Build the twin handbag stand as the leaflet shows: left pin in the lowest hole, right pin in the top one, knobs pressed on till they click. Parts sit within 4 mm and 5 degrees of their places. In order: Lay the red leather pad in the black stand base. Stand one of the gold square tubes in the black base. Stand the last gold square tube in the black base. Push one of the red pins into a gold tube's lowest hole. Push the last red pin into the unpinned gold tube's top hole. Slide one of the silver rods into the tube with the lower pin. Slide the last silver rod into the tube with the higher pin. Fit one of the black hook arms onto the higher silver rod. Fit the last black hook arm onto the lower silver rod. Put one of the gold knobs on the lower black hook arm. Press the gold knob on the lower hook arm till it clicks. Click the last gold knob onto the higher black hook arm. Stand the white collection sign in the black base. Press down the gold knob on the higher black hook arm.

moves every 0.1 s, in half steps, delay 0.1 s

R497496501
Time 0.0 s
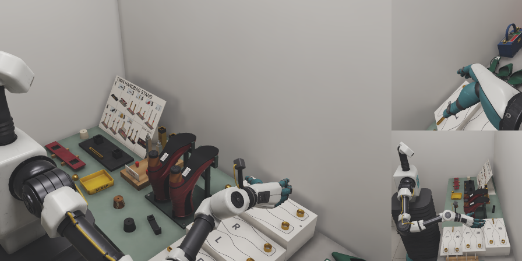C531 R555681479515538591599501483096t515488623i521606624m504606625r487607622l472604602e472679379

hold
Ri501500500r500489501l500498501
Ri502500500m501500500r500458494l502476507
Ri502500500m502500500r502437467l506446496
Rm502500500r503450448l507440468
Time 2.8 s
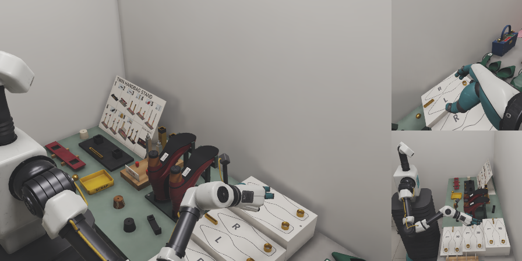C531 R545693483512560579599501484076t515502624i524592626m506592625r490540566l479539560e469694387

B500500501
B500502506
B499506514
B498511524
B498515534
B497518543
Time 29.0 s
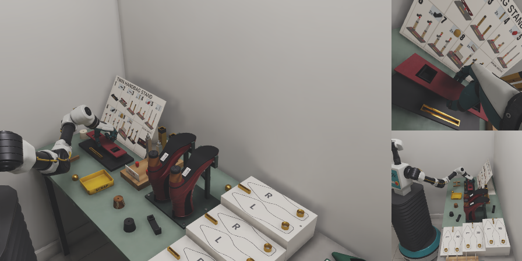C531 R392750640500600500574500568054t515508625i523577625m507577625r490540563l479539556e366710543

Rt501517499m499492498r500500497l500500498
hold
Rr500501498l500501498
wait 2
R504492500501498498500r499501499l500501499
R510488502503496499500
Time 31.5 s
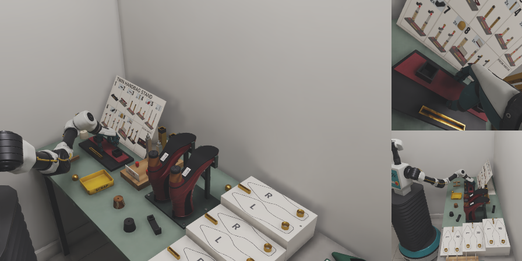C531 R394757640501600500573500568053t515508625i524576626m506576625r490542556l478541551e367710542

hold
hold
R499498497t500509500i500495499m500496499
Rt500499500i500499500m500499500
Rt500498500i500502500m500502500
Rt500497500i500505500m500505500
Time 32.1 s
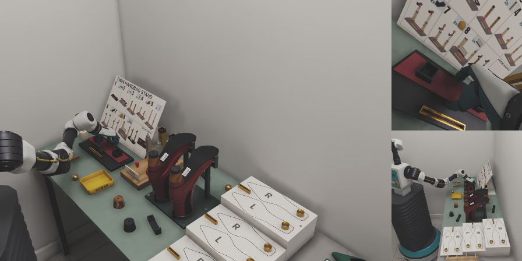C531 R393757640501600500573499568055t515506625i524576626m506576625r490542556l478541551e366710542

Rt500493500i500516500m500514500r500499502l500499501
Ri500517500r500499504l501497503
Rt500499500i500514499m500510500l500498505
Rt500504500i500503499m500506500r500499506
Ri500497500l500500502
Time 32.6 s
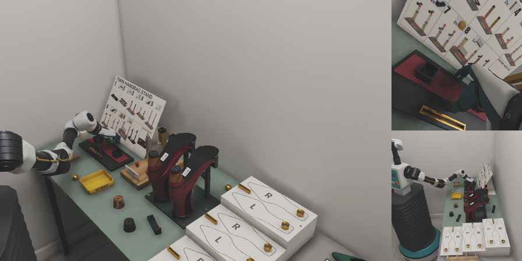C531 R393757640501600500573499568077t515500625i524594625m506590625r490541560l478539555e366710542

Rr500499505l501500502
Rt500504500i500497500m500497500r500500502l501500503
Rt500510500i500495500m500493499r500501499l500501501
Rt501516500i500492500m500489499r500500497l500501498
Rm500494500r500500497
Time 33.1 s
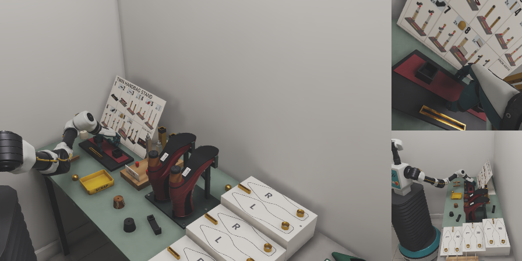C531 R393757640501600500573500568066t515507625i524588625m506587625r490541564l479540558e366710542

Rt500495500i500503500m500505501r500500502l500500502
Rt500492499i500506500r500500502l500500502
Rt500491499r500500502
Rr500500501l500500501
Rt500500501
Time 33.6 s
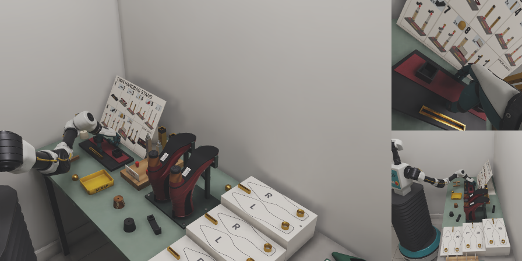C531 R394757640501600500573500568071t515503624i524589625m506588625r490540565l478540558e367710543

Rt500502500m500502500
Rm500502500
Rl501499501
hold
R499494497m500502500
R499476497
R499454497t500508500i500494500m500494500
R501430498501498498500t500514500i500488500m500488500
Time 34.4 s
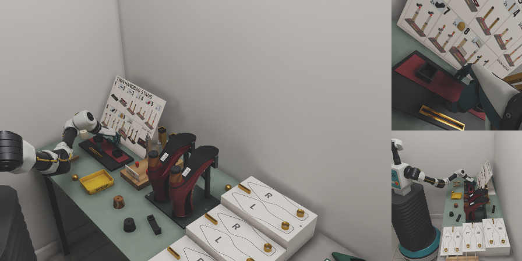C531 R393756640501600500573500568072t515504624i524589625m506591625r490540566l479539560e367710542

R506418496501494498500i500488500m500488500
R518420494500486494500t500502500i500499500m500499500
R532434491498476488500t500507500i500498500m500497500r500500499l500501498
R544448488497468486500t500500501m500499500r499500500l500501500
R553456487499464487500t500506499i500494499m500495499r500500499l500500499
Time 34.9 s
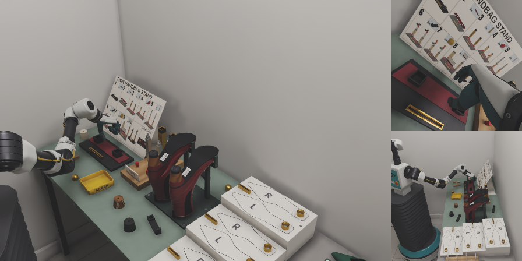C531 R398739639506600500565496576047t515518624i524579625m506580625r490540565l479539559e371710542

R557460487500462485500t500499500i500498500m500497500r500500501l500500501
R557462487500462485500
R556462484500462485500l500500501
R558464485500462485500
R558464485500462485500
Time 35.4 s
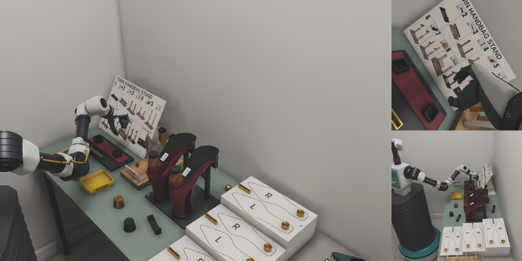C531 R413730637519598503536490593044t515518624i524576625m506576625r490540566l479539560e385710537

R558464485498462484500
R557464482498462484500
R557464482500462485500
R557466482500462485500
R555464482500464485500
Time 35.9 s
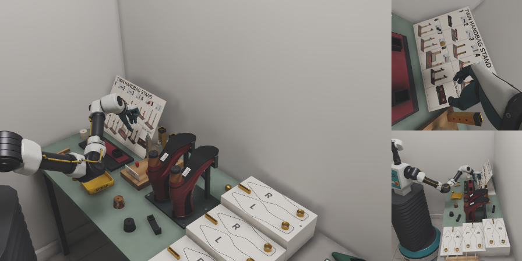C531 R426723634529595509506488599044t515517624i524576625m506576625r490540566l479539560e402706531

R555466482500464485500
R555464482500464485500
R558464480500462485500
R557466478501462483500
R557466478501464483500
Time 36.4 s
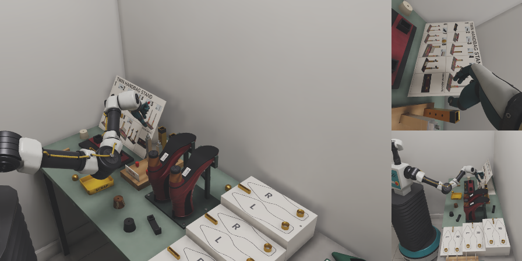C531 R442714630537590521470491595044t515517624i524576625m506576625r490540566l479539560e419696523

R555468477501464483500
R553470476501464483500
R549476475501464483500
R545484475502468486500
R539492479503472488500
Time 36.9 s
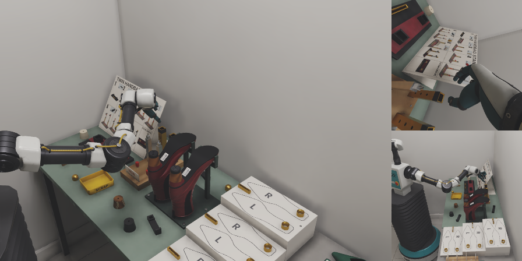C531 R456708626542584534442497581044t515517624i524576625m506576625r490540566l479539560e430682516

R526510485501480492500
R515522489500488494500
R505528493
R500522494
R498514495
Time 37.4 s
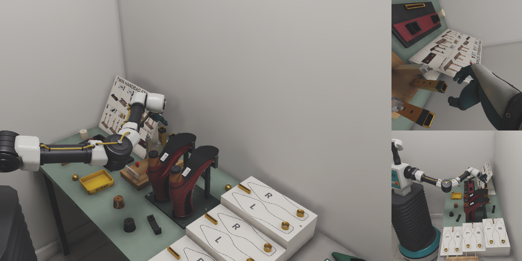C531 R462712624542582540432499573044t515517624i524576625m506576625r490540566l479539560e433678513

R497506497500500500500
R497502497
hold
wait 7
R495494496
hold
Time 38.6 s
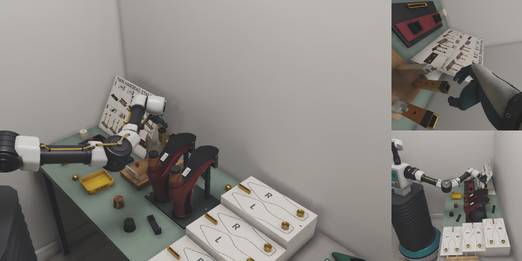C531 R462715624542582540432499573044t515517624i524576625m506576625r490540566l479539560e432679513

hold
R498496495
hold
hold
R497508497
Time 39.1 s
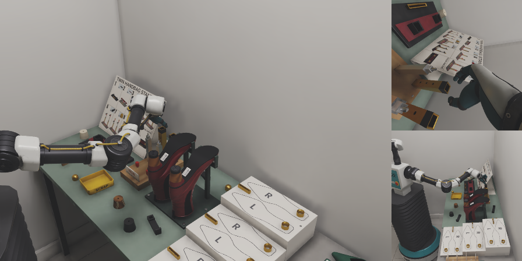C531 R461714624542582540432499573044t515517624i524576625m506576625r490540566l479539560e433678513

R497522497
R497532497
R497532497500498500500t500505500i500495500m500495500
R494528498
R494520498t500505500i500495500m500495500
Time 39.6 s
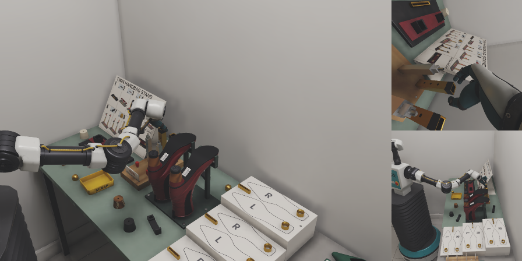C531 R461720624542582540432500573042t515518624i524575625m506575625r490540566l479539560e432681513

Rt500504500i500495500m500495500
Rt500504500i500495500m500495500
Rt500504500i500495500m500495500
Rt500505500i500495500m500495500
Rt500505500i500495500m500495500
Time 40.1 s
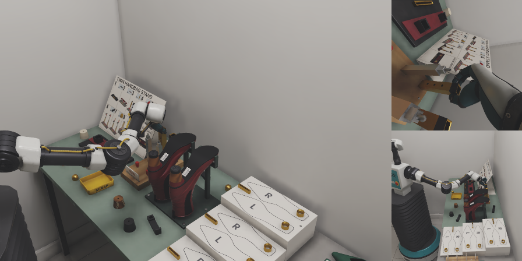C531 R461723624541582540431499573026t515525625i524566626m506566625r490540566l479539560e431683513

Rt500501500i500499500m500499500
Rt501511497i499495498m500496498r500500498l500500499
Rt502521493i498491496m500492496r500500497l501500497
Rt502526491i498487496m500489495r500500497
R497496497r500500497l501501497
Ri499486496m499488495r500500497
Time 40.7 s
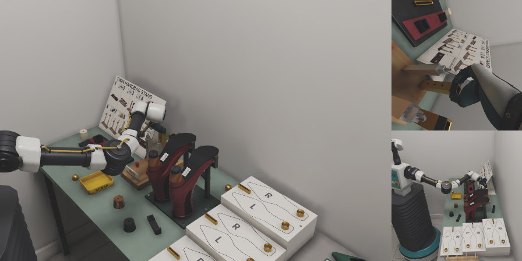C531 R461724624541582540431499573021t516529624i523564625m507564625r490540563l479539557e431683513

R497484497r500500497l500500498
R497466497t502525491r500500497l500500498
R499440497
R497422497r500501497l500501498
R490404494499500497500
